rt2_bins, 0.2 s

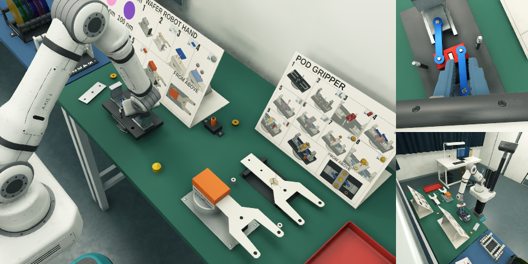R 531 166 74, 17 57 -81, 96 -29 -1, 17. Base. Camera 24 -737 1142, 42 49 -76, 75 -66 0

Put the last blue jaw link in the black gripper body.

0 128 128 128 128 128 128 200 128 128 128
